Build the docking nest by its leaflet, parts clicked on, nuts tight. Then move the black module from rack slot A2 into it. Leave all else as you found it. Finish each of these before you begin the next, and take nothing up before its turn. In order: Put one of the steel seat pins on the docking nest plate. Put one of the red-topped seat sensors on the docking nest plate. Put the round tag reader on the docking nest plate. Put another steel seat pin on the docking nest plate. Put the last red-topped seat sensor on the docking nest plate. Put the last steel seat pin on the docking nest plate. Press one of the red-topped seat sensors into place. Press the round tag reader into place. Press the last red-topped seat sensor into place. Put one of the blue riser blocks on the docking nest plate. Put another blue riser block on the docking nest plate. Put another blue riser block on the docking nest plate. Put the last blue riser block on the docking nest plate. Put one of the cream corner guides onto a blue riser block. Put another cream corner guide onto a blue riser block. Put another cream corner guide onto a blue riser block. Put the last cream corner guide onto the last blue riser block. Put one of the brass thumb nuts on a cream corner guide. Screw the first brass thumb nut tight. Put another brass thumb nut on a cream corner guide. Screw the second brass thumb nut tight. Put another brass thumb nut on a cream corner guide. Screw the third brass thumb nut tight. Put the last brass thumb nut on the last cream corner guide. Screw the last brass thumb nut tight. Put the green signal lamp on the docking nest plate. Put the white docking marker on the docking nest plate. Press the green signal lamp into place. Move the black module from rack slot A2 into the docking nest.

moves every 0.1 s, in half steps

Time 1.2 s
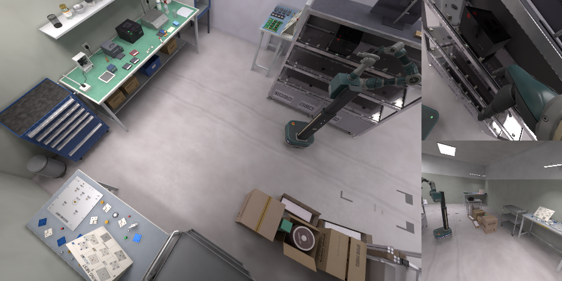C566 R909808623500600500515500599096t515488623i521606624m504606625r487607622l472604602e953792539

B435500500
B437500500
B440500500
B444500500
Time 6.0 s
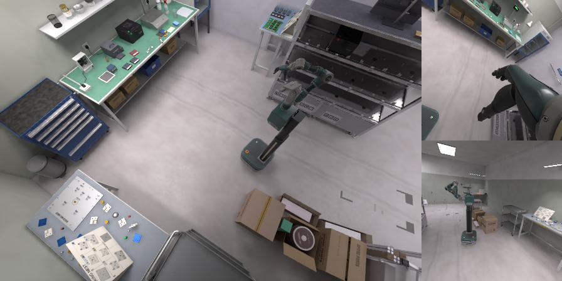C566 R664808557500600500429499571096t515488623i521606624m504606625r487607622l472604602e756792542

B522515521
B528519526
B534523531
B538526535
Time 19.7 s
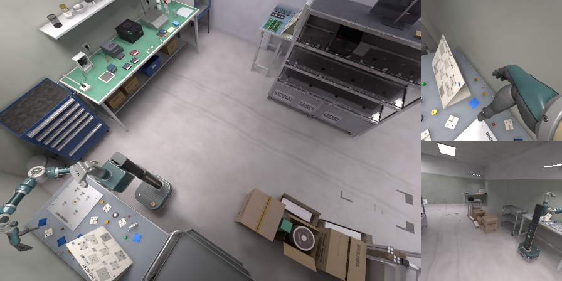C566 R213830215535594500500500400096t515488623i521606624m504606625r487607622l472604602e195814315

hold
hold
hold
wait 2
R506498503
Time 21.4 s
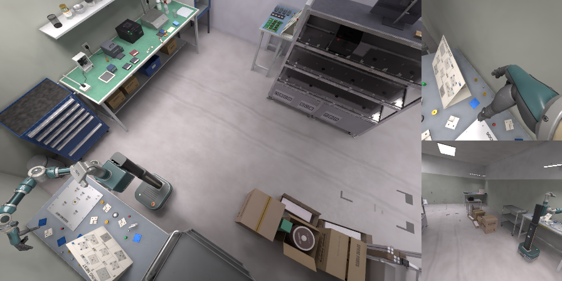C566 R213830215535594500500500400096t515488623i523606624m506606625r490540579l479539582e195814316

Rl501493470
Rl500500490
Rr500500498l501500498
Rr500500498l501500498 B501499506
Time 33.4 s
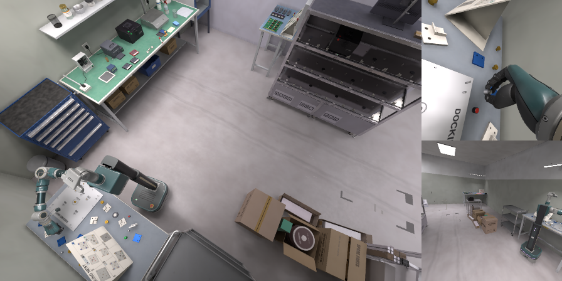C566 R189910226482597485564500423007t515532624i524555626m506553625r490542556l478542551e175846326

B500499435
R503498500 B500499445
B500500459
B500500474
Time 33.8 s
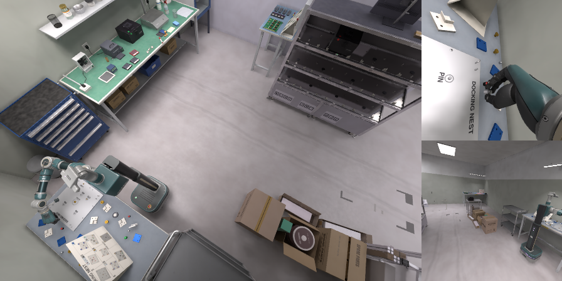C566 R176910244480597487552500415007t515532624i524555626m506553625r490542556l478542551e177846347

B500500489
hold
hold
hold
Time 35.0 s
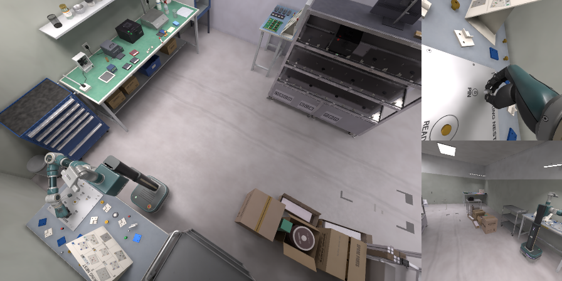C566 R194916254479597488550500413007t515532624i524555626m506553625r490542556l478542551e180847356

R516556506
R504534501
R504514501
hold
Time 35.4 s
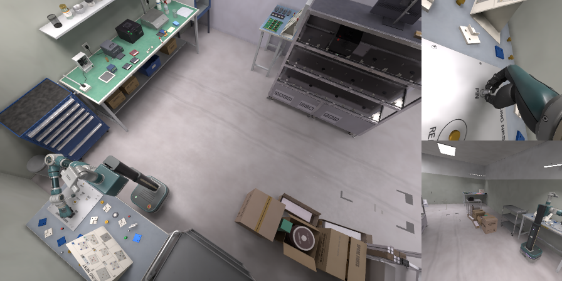C566 R195924254479597488550500414007t515532624i524555626m506553625r490542556l478542551e179848355

hold
Rt502513496m499497499r500501500
R501498501
R499500504
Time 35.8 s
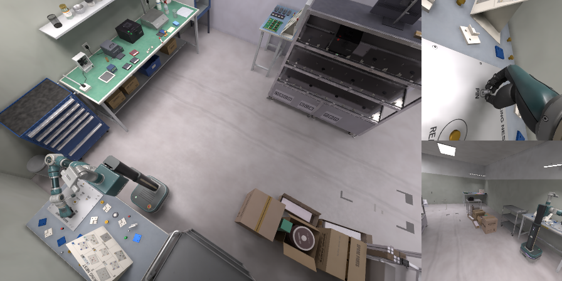C566 R195923254479597488550500414007t515533624i524556626m506553625r490543556l478542551e179848355

R499500504
R500502503
R501504501
R503510500
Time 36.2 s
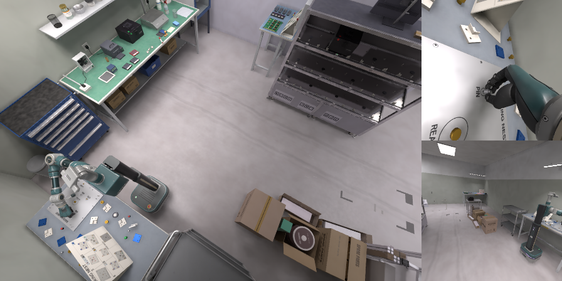C566 R195924255479597488550500414007t515533624i525556626m505553625r490543556l478542551e179848355

R503514500
R504516501
R504512501
hold
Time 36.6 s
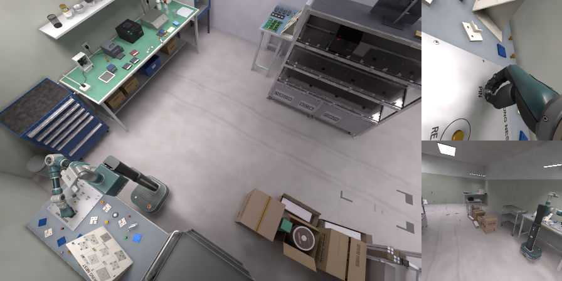C566 R195927255479597488550500414007t515533624i525556626m505553625r490543556l478542551e179849354

hold
hold
Rt501506499i499495499m500499500
Rt501500500i500499500m500499500
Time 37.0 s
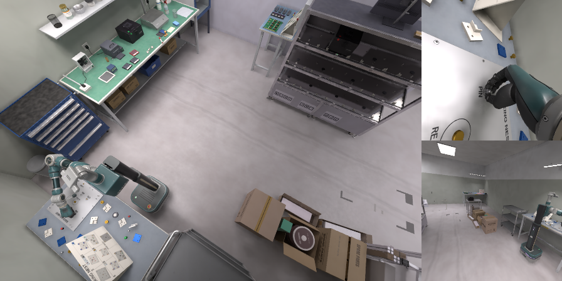C566 R195927255479597488550500414007t515533624i525557627m505554626r490543556l478542551e179849354

Rt500499500i500501500m500501500
Rt500498500i500501500m500502500
Rt500498500i499502500m500502500
Rt500497500i499503500m500503500
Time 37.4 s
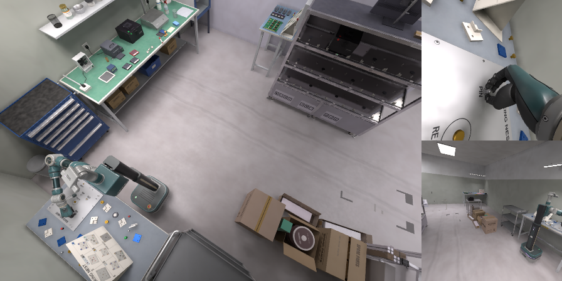C566 R195927255479597488550500414012t514530624i525559627m505556626r490543556l478542551e179849354

R503498500t500492500i499511499m500513500r500498503l500499503
Rt501488500i500514499m500520499r500497504
Rt501492500i500511499m501515499r500498506l501498506
Rt500497500m501506500l501499504
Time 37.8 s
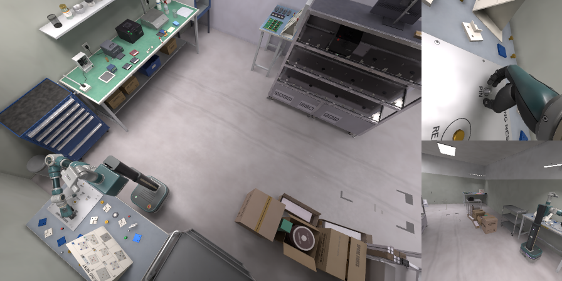C566 R195927255479597488550500414038t515520624i524572626m506574625r490540561l478540555e179849354

Rt500501500l500500503
Rm500498500r500500502l500500502
Rm500499500r500500502
Rr500500502
R504484501r500500502l501500501
R504456501
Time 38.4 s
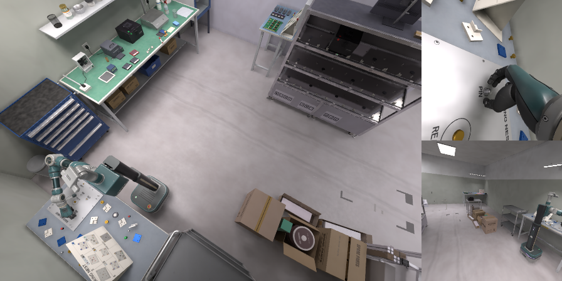C566 R195926255479597488550500414037t515521624i524573625m506573625r490540565l478539558e179849355

R511430499500496500500
R525418499503486500500l500500501
R558430498506478500500
R598456496506472500500
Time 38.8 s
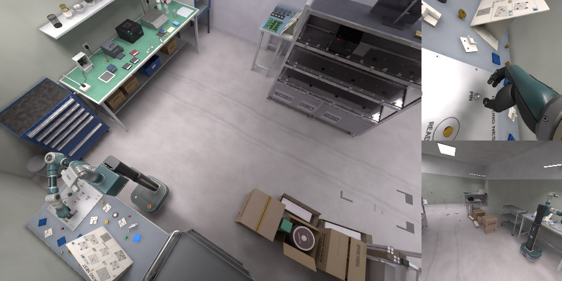C566 R200912255480597488557501418037t515521624i524573625m506573625r490540566l479539559e180846357

R626480495507470498500e484496448
R636492496507470498500
R636496496507470498500
R636500498507472498500
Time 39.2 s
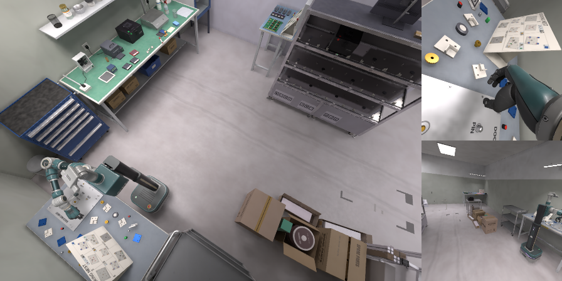C566 R226909253484598489573504432037t515521624i524573625m506573625r490540566l479539560e176847343

R636500498507472498500
R636500498505472497500e498508385
R636498496507472495500e509506371
R636498496507472495500
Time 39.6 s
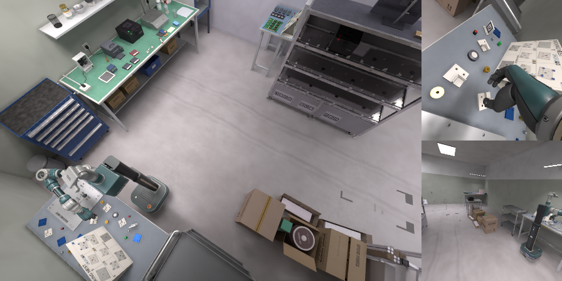C566 R253909252487599490585506448037t515521624i524573625m506573625r490540566l479539560e176848319

R636498496507472495500
R634498497507472495500
R636500498507472495500
R636500498505472494500e574512370
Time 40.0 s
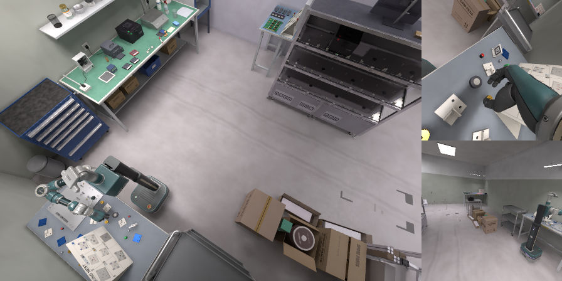C566 R276909251491599493593506463037t515521624i524573625m506573625r490540566l479539560e185852290

R634500497505472494500e584512379
R634498497505472494500
R630502496505472494500
R620508498505474494500
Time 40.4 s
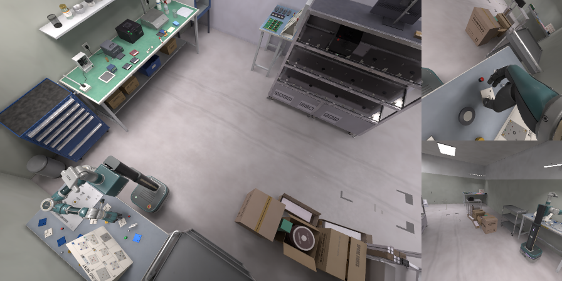C566 R307910250496600497599504485037t515521624i524573625m506573625r490540566l479539560e204855266

R593522498505476494500
R559538500505480494500
R527538500503486494500
R509522502500494497500
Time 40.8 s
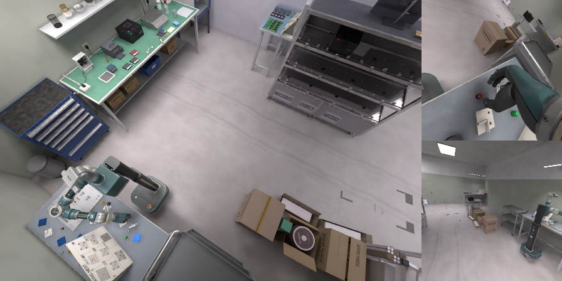C566 R320916250500600500600500499037t515521624i524573625m506573625r490540566l479539560e216862259

hold
R501500501
hold
hold
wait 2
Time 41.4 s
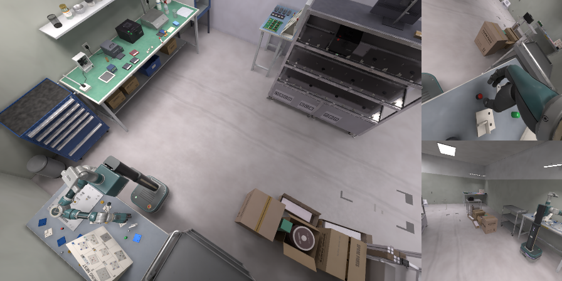C566 R320916250500600500600500500037t515521624i524573625m506573625r490540566l479539560e216862259

R500502500
hold
hold
hold
R500522503
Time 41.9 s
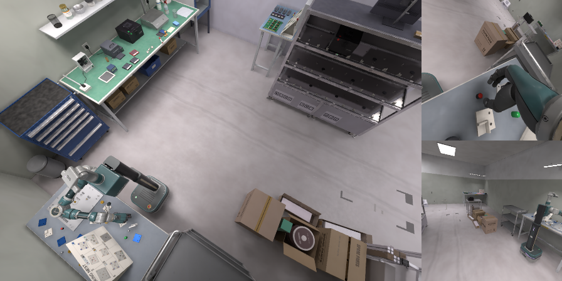C566 R320917250500600500600500500037t515521624i524573625m506573625r490540566l479539560e216862259

R499544501
R497558500
R499554499
R499544501
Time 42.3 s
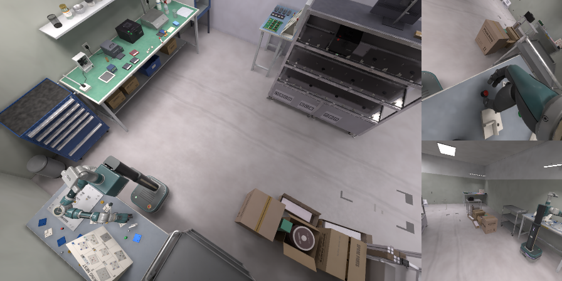C566 R319926249500600500600500500037t515521624i524573625m506573625r490540566l479539560e216868261

R500534500
R501518501
hold
hold
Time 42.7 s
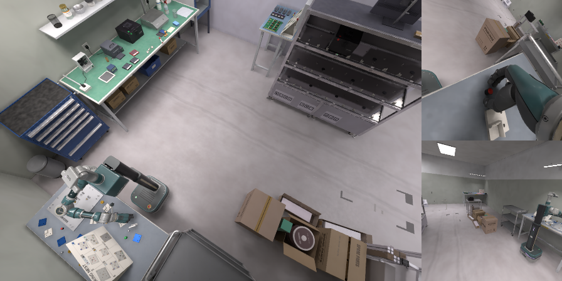C566 R319931249500600500600500500037t515521624i524573625m506573625r490540566l479539560e216871262

hold
Rt500503500i500497500m500497500
Rt500505500i500495500m500495500
Ri500495500m500495500
Rt500504500i500495500m500495500
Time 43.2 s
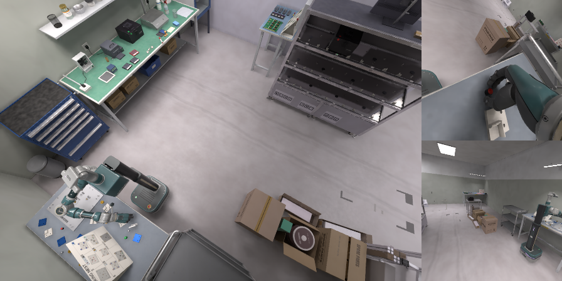C566 R319931250500600500600500500027t515526624i524568625m506568625r490540566l479539560e216871262

Rt500504500i500495500m500495500
Rt500504500i500495500m500495500
Rt500504500i500494500m500495500
Rt500504500i500494500m500495500
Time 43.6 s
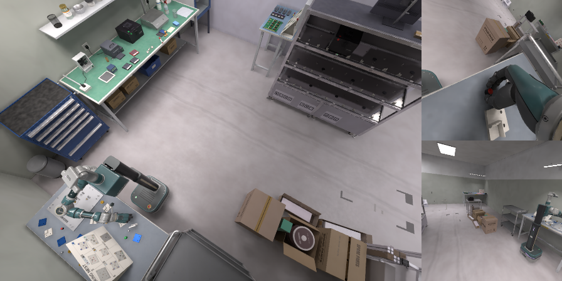C566 R319931250500600500600500500016t515530624i524561626m506561625r490540566l479539560e216871262

Rt500504500i500494500m500495500
Rt500504500i500494500m500495500
Rt499500500m500500499
Rt500506498i499498498m500498498l500500499
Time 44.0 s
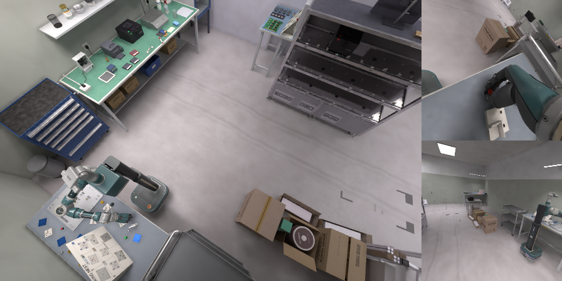C566 R319931250500600500600500500012t515531625i525557626m506559626r490540566l479539560e216871262

Rt501511497i498497498m500496498r500500497l500500498
Rl501500497
Ri499496499r500500497
Rt501508498m499495498r500500497l501501498
